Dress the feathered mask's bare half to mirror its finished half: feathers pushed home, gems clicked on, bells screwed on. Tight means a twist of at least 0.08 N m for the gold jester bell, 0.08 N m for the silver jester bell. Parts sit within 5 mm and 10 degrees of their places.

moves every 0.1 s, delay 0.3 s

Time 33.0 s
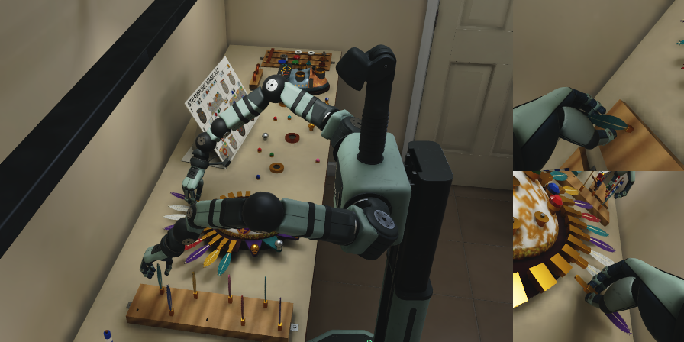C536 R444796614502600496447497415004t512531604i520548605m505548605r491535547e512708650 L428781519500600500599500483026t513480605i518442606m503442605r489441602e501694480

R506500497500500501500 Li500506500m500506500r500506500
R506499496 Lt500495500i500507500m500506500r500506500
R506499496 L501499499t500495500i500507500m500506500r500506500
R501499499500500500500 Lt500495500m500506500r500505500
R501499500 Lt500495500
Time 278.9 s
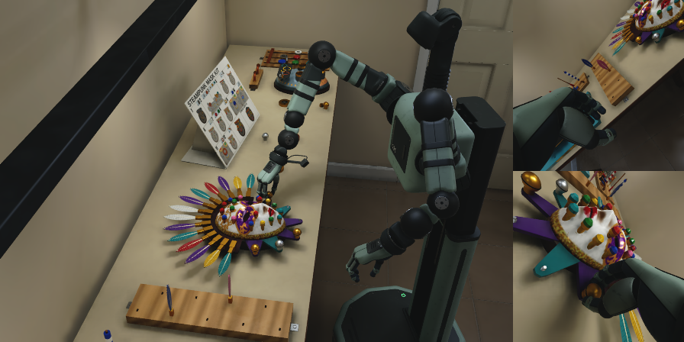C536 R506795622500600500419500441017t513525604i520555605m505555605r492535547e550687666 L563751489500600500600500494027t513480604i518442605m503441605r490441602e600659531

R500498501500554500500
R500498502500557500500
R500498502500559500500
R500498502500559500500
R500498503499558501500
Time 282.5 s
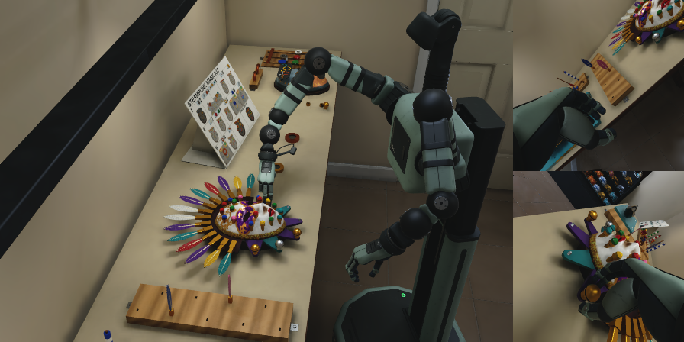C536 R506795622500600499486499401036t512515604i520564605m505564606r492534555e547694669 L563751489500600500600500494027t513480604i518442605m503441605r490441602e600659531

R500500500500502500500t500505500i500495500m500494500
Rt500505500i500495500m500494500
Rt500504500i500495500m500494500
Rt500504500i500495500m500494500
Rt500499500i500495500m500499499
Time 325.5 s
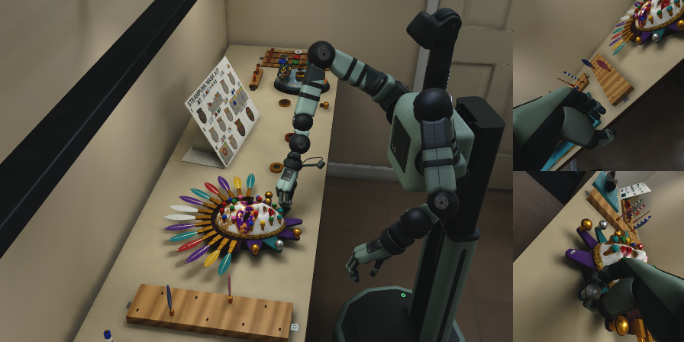C536 R522795611501600500441501419017t511524604i521553606m505553605r492534548e549688669 L563751489500600500600500494027t513480604i518442605m503441605r490441602e600659531

R501498498500527501500
R501498498500523501500
R500498498500521500500
R500498498500521500500
R500498498500521500500e500507481
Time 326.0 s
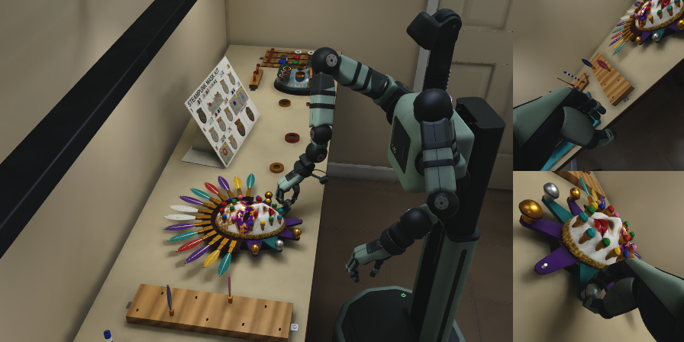C536 R522795611500600500403500476017t512524604i521553606m505553605r491536547e550686650 L563751489500600500600500494027t513480604i518442605m503441605r490441602e600659531

R500498498500521500500
R500498499500521500500t507524491i497485495
R500498499500521500500
R500498498500522500500
R500498498500518500500t509525491
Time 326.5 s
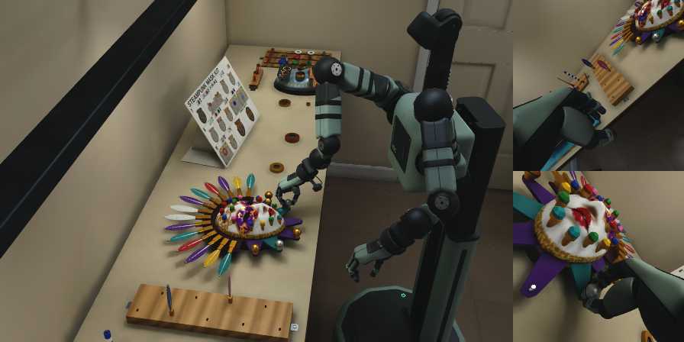C536 R521795611500600500401500515017t511524604i521553606m505553605r491536547e551689639 L563751489500600500600500494027t513480604i518442605m503441605r490441602e600659531

R500498499500512500500
R500498499500509500500
R500498499500508500500t511525491
R500498499500507500500
R501499501500498500500
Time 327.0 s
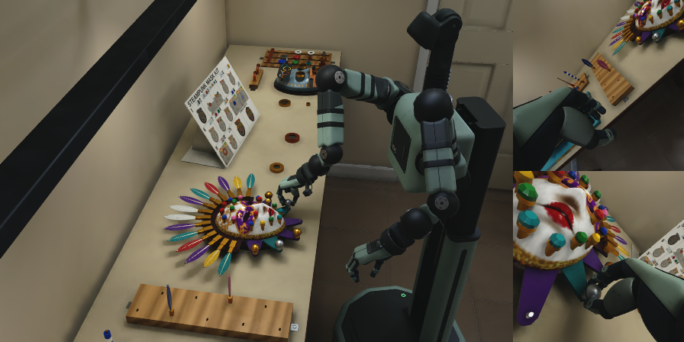C536 R521795611500600500411500545016t509524604i521551606m505554605r491536547e553692632 L563751489500600500600500494027t513480604i518442605m503441605r490441602e600659531

R501499501500495500500t512525490
hold
hold
hold
R500499500500499500500t506514496i497492497m500494498
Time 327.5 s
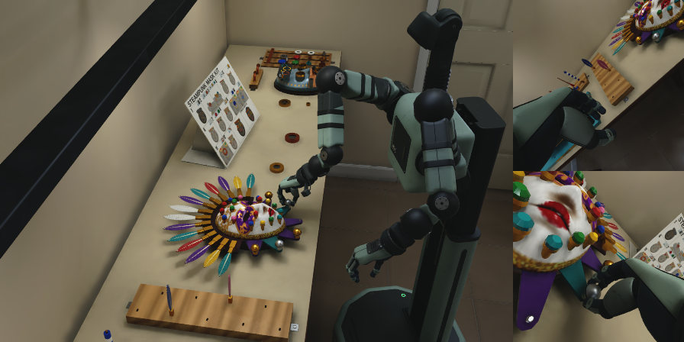C536 R521795611500600499413500549016t511523604i522552606m505553605r491536547e553692631 L563751488500600500600500494027t513480604i518442605m503441605r490441602e600659531

R500499500500498500500t501501500i500499500m500499500
Rt500499500i500501500m500501500
hold
Rt501500500i500501500m500501500
Rt501500500i500501500m500501500
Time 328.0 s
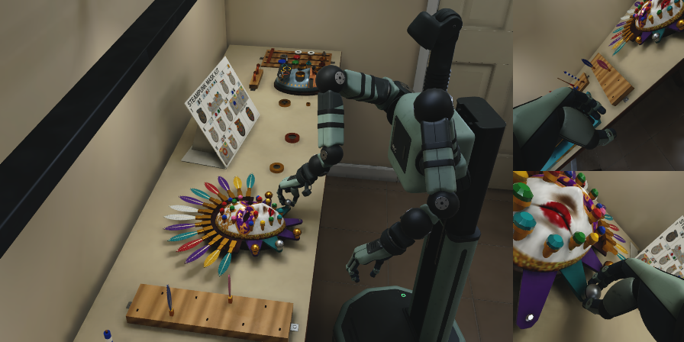C536 R521795611499600499412500547019t511522605i522553606m505554605r491536547e553692632 L563751489500600500600500494027t513480604i518442605m503441605r490441602e600659531

Rt501496500i500505500m500504500
Rt501493499i499510499m500509499r500499504
Rt501492499i499510499m500510499
Rt501496500m500506500r500499504
Ri499503500r501499505
hold
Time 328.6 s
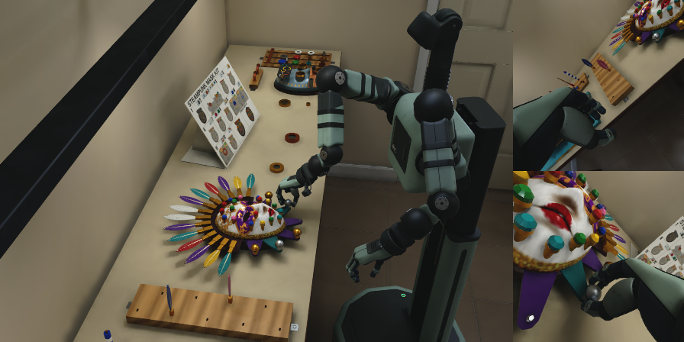C536 R521795611500600499412500547027t511518604i522558606m505559605r491535548e553692632 L563751488500600500600500494027t513480604i518442605m503441605r490441602e600659531

hold
R501500502r500500502
hold
Rt500501500
hold
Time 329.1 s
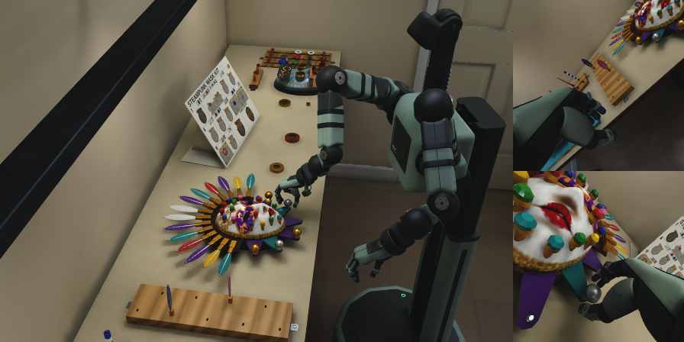C536 R521795611500600499412500547038t512514604i520564605m505565605r492534555e553692632 L563751488500600500600500494027t513480604i518442605m503441605r490441602e600659531

hold
R501490505500499500500t500497500i500503500m500503500
R501481511500496500500
R501483527500490500500
R500491544500484500500
R499495557500480500500
R500496562500478500500e502491584
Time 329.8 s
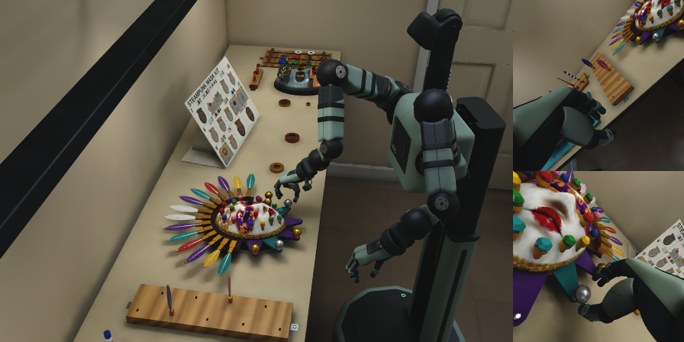C536 R521791614500600500410500543042t512512604i520567605m505567605r492534556e553688635 L563751488500600500600500494027t513480604i518442605m503441605r490441602e600659531

R501497563500478500500e512497594
R501498561500478500500e526496588
R501497559501478500500e537495576
R500496558501478500500e544501570
R500496560500478500500e549512568
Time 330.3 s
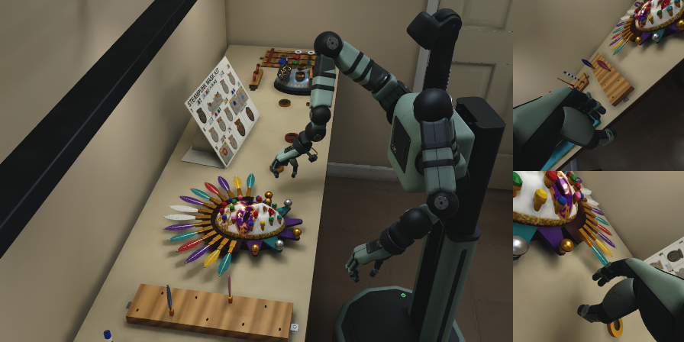C536 R520789645501600499400501507043t512512604i520567605m505568605r492534556e554682672 L563751489500600500600500494027t513480604i518442605m503441605r490441602e600659531

R500497562500477501500
R501498564501475501500
R501499564501475500500
R501498564501476500500e510503506
R501497563501476500500e494501497
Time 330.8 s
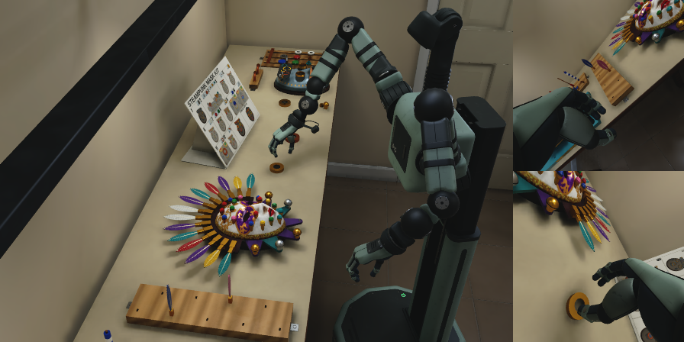C536 R519787676500600499406500467043t512512604i520567605m505568605r492534556e577684710 L563751489500600500600500494027t513480604i518442605m503441605r490441602e600659530

R501497562501476500500
R501497562501476499500
R502499558501478499500
R501499551500481500500
R501504536500487500500
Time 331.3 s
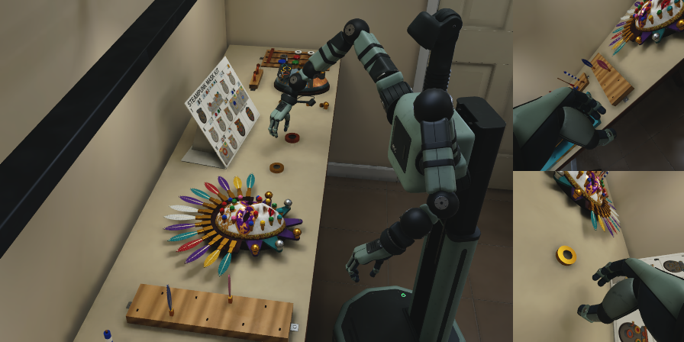C536 R517786710500600500429500429043t512512604i520567605m505568605r492534556e583688716 L563751489500600500600500494027t513480604i518442605m503441605r490441602e600659531

R501511519501493500500
R501510507
R501504501
R501500499500500500500
R502499499
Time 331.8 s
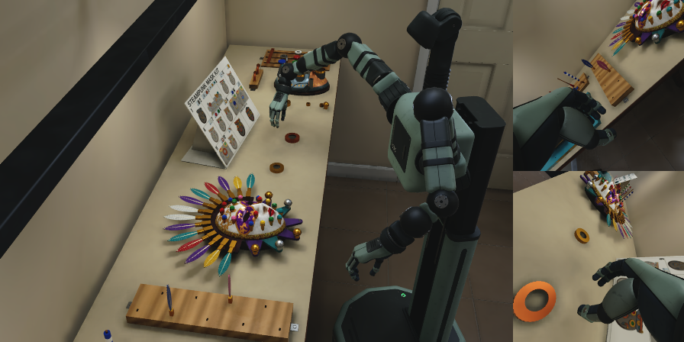C536 R517789730500600500449500414043t512512604i520567605m505568605r492534556e579703721 L563751489500600499600500494027t513480604i518442605m503441605r490441602e600659531

hold
B501498495
B503493484
B505487468
B507481452
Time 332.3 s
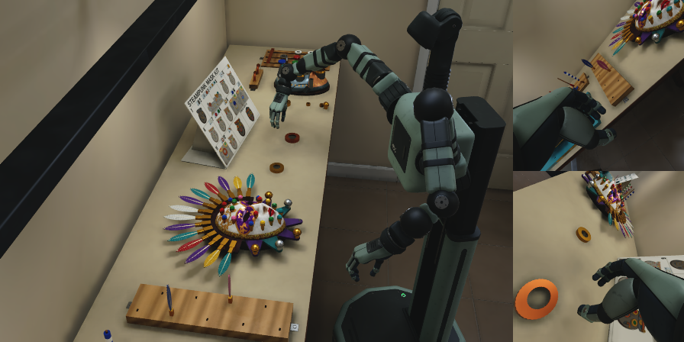C536 R517790731500600500449500414043t512512604i520567605m505568605r492534556e579705722 L563751489500600499600500494027t513480604i518442605m503441605r490441602e600659531

B508476440
B509472433
B510471430
B510471430
B508474435
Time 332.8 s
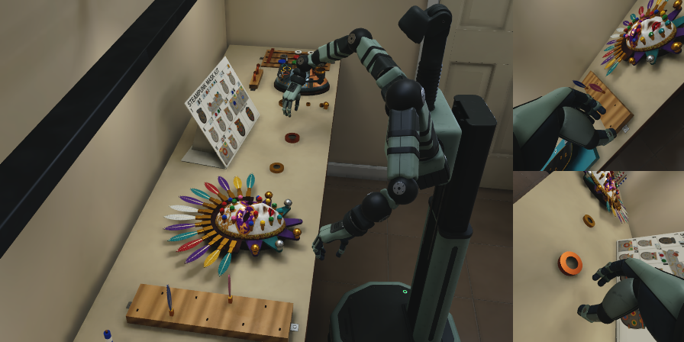C536 R534790756501600500436500423043t512512604i520567605m505568605r492534556e591705736 L540751511500600500598500478027t513480604i518442605m503441605r490441602e586659544

B507478444
B506483457
B504489472
B502495489
hold
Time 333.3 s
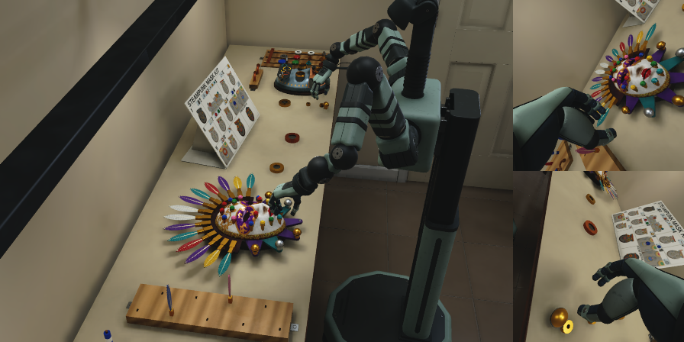C536 R566790791500600500420500440043t512512604i520567605m505568605r492534556e618705757 L515750551500600499590499456027t513480604i518442605m503441605r490441602e567659572

hold
hold
hold
hold
hold
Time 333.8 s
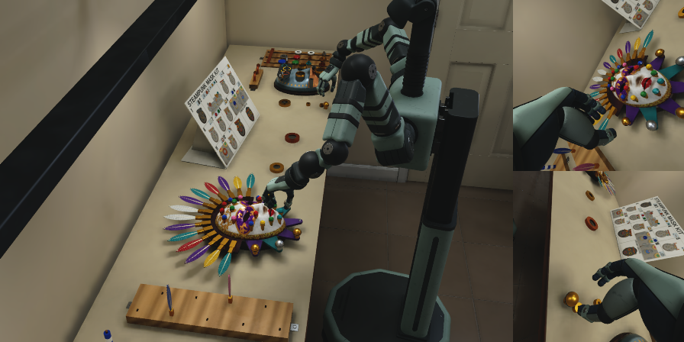C536 R571789794500600500418500442043t512512604i520567605m505568605r492534556e624704760 L512751555500600500588500453027t513480604i518442605m503441605r490441602e563659578

hold
hold
R500508498
R499519498
R499526499
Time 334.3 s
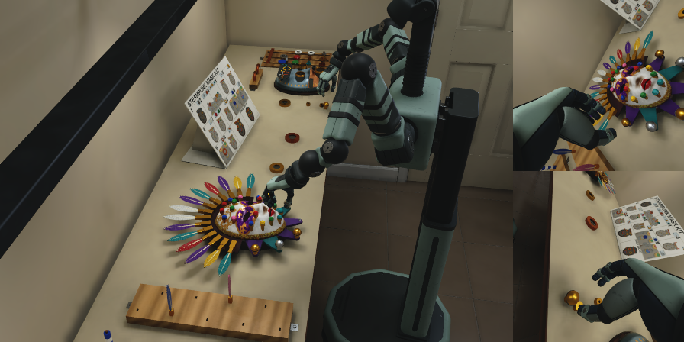C536 R571790794500600500418500443043t512512604i520567605m505568605r492534556e624705761 L512751556500600499588500453027t513480604i518442605m503441605r490441602e563659578

R499527499
R500524499
R501518499
R501509498
R500502498
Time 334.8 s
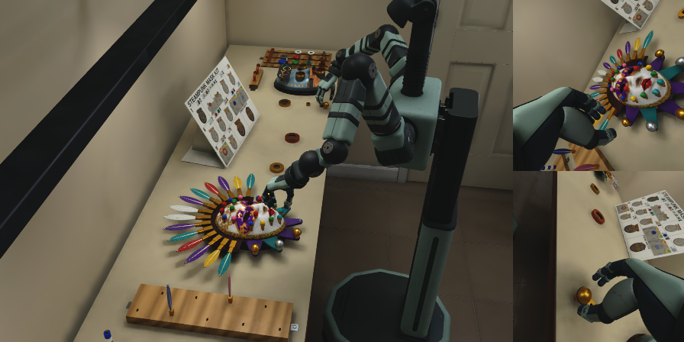C536 R570801794501600500418500443043t512512604i520567605m505568605r492534556e621712762 L512751556500600499588500453027t513480604i518442605m503441605r490441602e563659578

hold
hold
hold
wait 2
R500498497
hold
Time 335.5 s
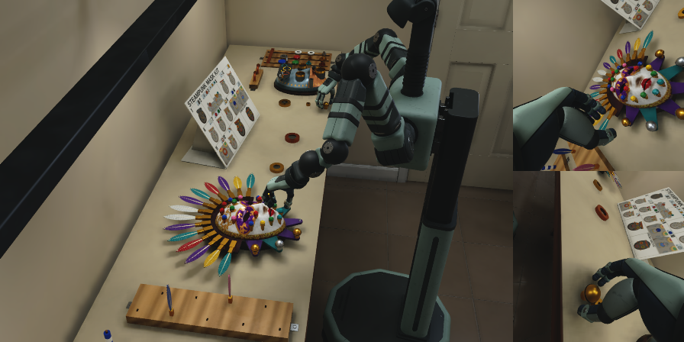C536 R570805794500600500418500443043t512512604i520567605m505568605r492534556e621716763 L512751556500600499588500453027t513480604i518442605m503441605r490441602e563659578

hold
hold
R501499500500501501500t500503500i500497500m500498500
R502500501501502501500t500506500i500495500m500495500
Ri500495500
Rt500505500i500495500m500495500
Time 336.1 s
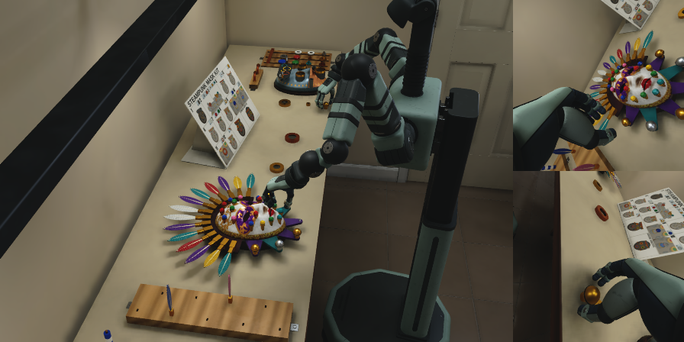C536 R570805794500600500418500443043t512512604i520567605m505568605r492534556e621716762 L512751556500600499588500453027t513480604i518442605m503441605r490441602e563659578

Rt500504500i500495500m500495500
Rt500504500i500495500m501495500
Rt500504500i500495500m501495500
Rt500504500i500495500m500495500
Rt500504500i500494500m500495500
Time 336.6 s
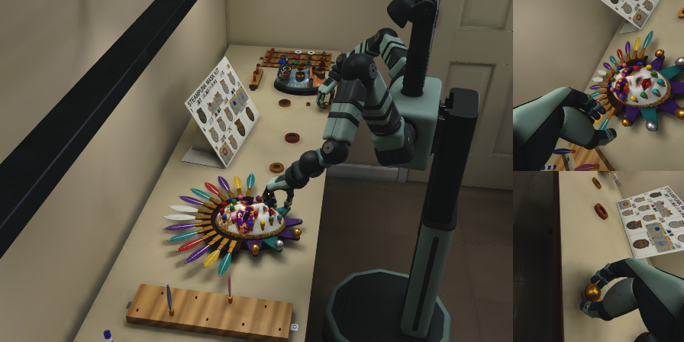C536 R570805794500600501417500444029t512518605i520560605m505561605r492534556e621716763 L512751556500600499588500453027t513480604i518442605m503441605r490441602e563659578

Rt500505500i500494500m500495500
Rt500499500i500499500m500497500
Rt501505499i499498499m500499499r500500499
R501497499t501510497i499497498m500498498r500500497
R501495499
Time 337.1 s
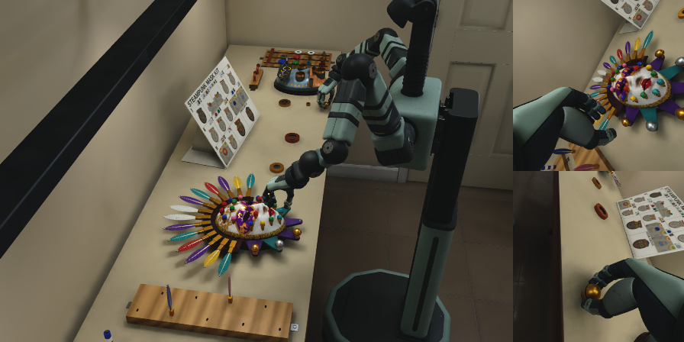C536 R570805794499600501417500444020t512521605i521554606m506554606r492534556e621716763 L512751556500600499588500453027t513480604i518442605m503441605r490441602e563659578

R499487496500501500500i499495499m500496499
R497481490500502500500r500500498
R491480477500505500500i499494499r500500498
R486483463500508500500r500500498
R481484451500510500500
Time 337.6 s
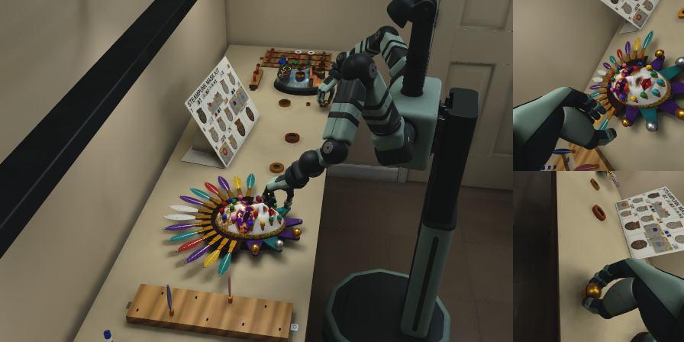C536 R570802794499600501417500445019t513523604i520554605m506555605r492534553e622714762 L512751556500600499588500453027t513480604i518442605m503441605r490441602e563659578

R479486445499512500500r500500498e500466487
R478487443499513500500
R478487442500513500500
R477487442500512500500r500501498
R477487442499512501500
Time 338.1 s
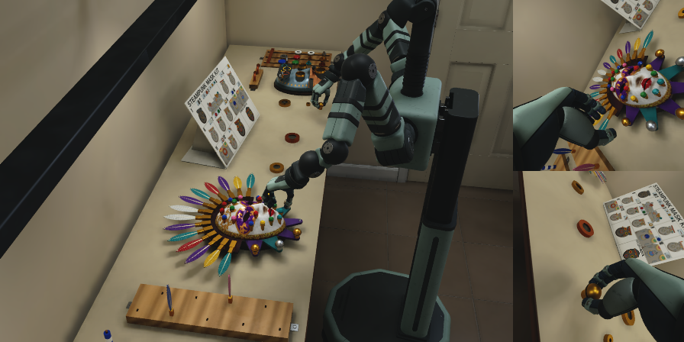C536 R561794771500600500408500460018t513523604i520554606m506554605r492534550e622695757 L512751556500600499588500453027t513480604i518442605m503441605r490441602e563659578

R477487442499513501500
R477487443500513500500e476484484
R477487443500512500500e468483479
R477486443499512501500
R477487443499513501500
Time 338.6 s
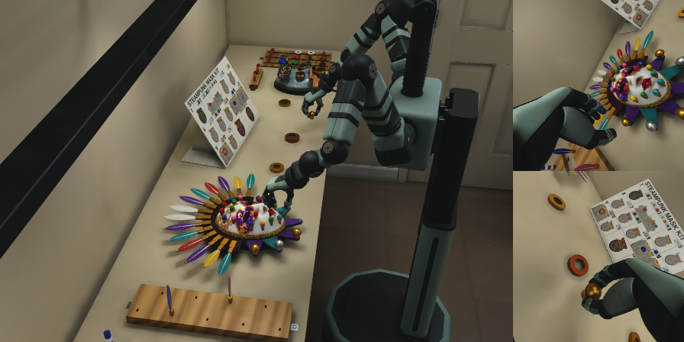C536 R550787740500600500401500483018t513523604i520554606m506554605r492535548e616683749 L512751556500600499588500453027t513480604i518442605m503441605r490441602e563659579

R477487442499513500500
R477487442499512500500
R478487443499512500500
R481489450499512501500
R485493459499510501500
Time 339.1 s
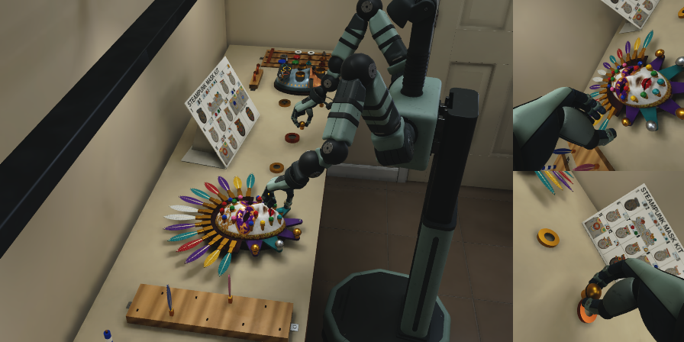C536 R538781710500600500400500505018t513523604i520554606m506554605r492535548e595672730 L512751556500600499588500453027t513480604i518442605m503441605r490441602e563659578

R491503474499506500500
R496511488500503500500
R499509498
R500503501
R501500501
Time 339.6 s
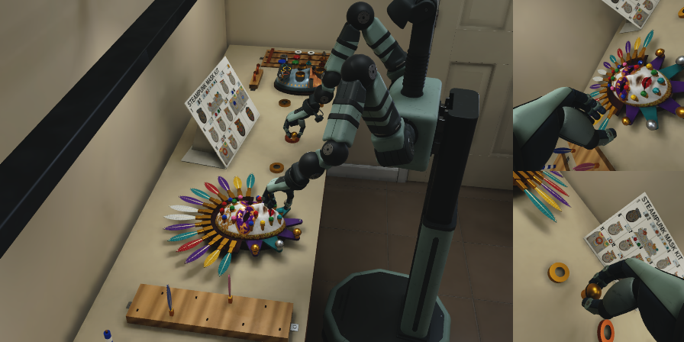C536 R530779688500600500402500521018t513523604i520554606m506554605r492535548e583667699 L512751555500600500588500453027t513480604i518442605m503441605r490441602e563659578

hold
hold
hold
R501500502
R502500503
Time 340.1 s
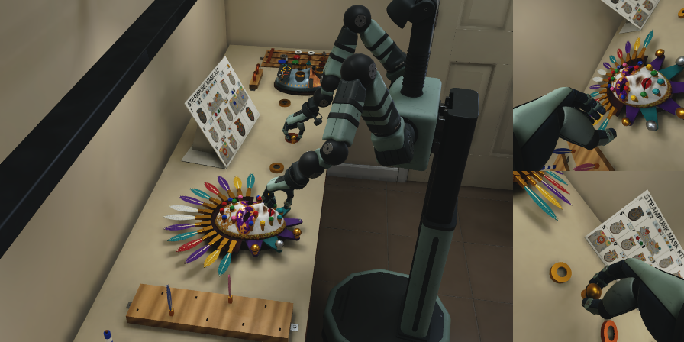C536 R529781688499600501402499522018t513523604i520554606m506554605r492535548e580669697 L512751555500600500588500453027t513480604i518442605m503441605r490441602e563659578

hold
hold
hold
B500500502
B499500509
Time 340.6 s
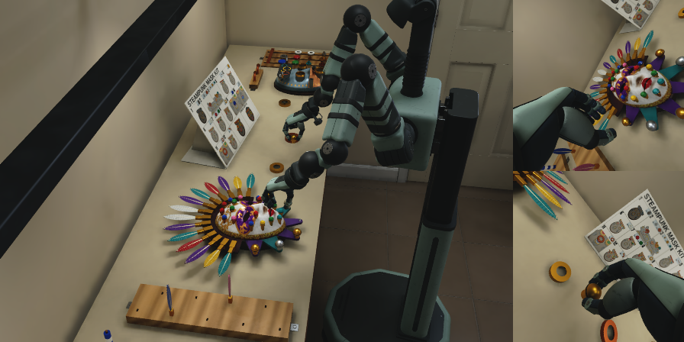C536 R530781689499600501402499522018t513523604i520554606m506554605r492535548e580669697 L512751555500600499588500453027t513480604i518442605m503441605r490441602e563659578

B498501520
B497501531
B497501542
B496501552
B495501560
B494501567
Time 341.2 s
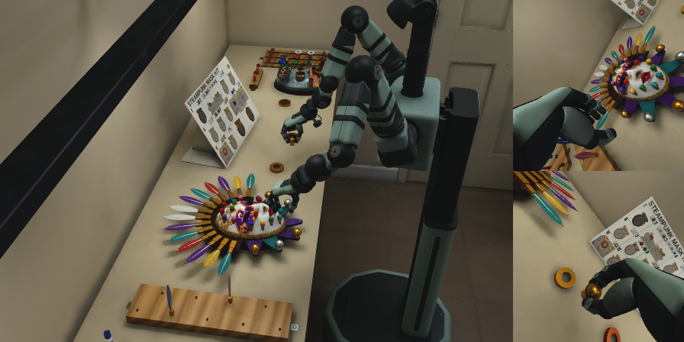C536 R527781683499600500401499516018t513523604i520554606m506554605r492535548e577669694 L517751549500600499591500458027t513480604i518442605m503441605r490441602e567659574

B494501572
B494502577
B493502579
B493502580
Rt500508499i500495499r500501500 B493501580
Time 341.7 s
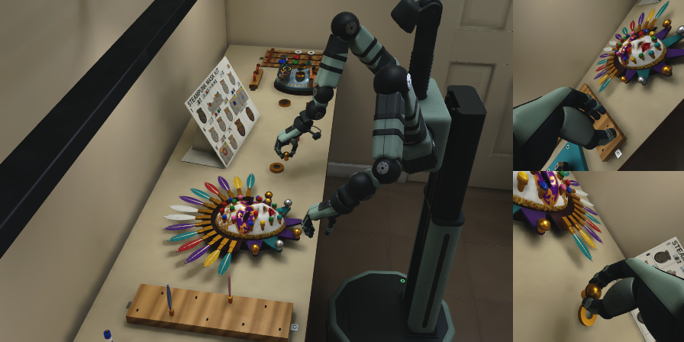C536 R521781657499600500400499494018t513523604i520554606m506554605r492535548e567669680 L542751524500600500598500480027t513480604i518442605m503441605r490441602e584659561

R501499502 B494501577
B494501573
B495502567
B495501560
B496501551
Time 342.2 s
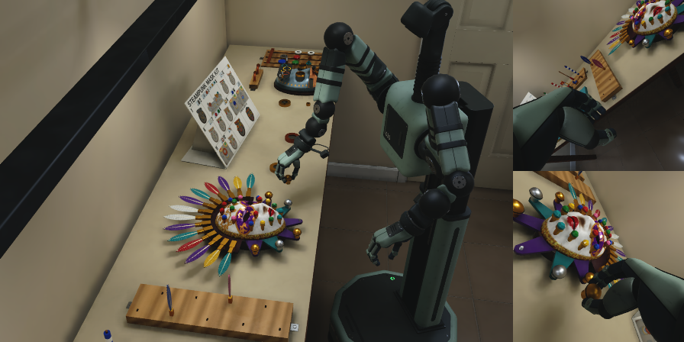C536 R522781623499600500406499465018t512523605i521553606m506554605r492536548e560669658 L581751502500600500600500509027t513480604i518442605m503441605r490441602e611659549

B496501542
B497501532
B498500521
B499500510
hold
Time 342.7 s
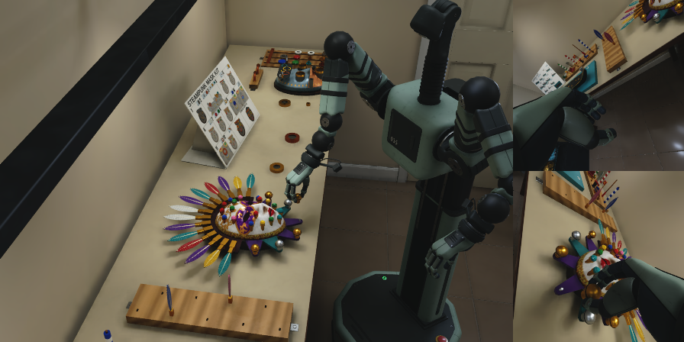C536 R529781599499600500416499446018t512523605i521553606m506554605r492536548e558669641 L612751493500600500595500530027t513480604i518442605m503441605r490441602e631659546

hold
hold
hold
R501506500
R501513499
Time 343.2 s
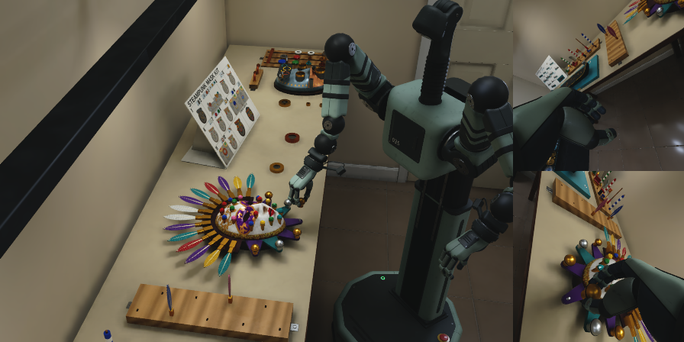C536 R531781595499600500418499443018t512523605i521553606m506554605r492536548e558669638 L618751492500600500594500534027t513480604i518442605m503441605r490441602e635659546

R501519499t502508498m499496498
R500521499
R500519500500500499500
R501513501
R501506502
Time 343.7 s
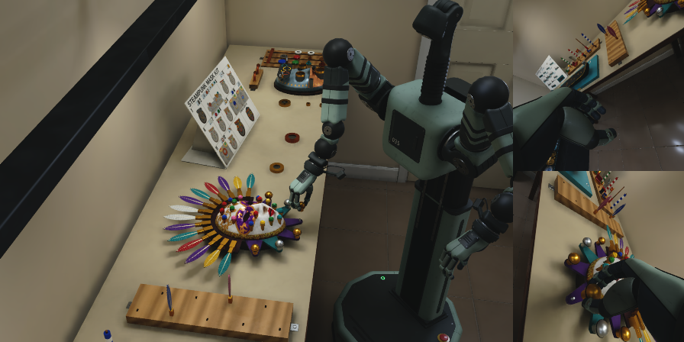C536 R531786594499600500418499443018t512523605i521553606m506554605r492536548e556673635 L618751492500600500594500534027t513480604i518442605m503441605r490441602e635659546

R501502502
hold
hold
hold
R499501502
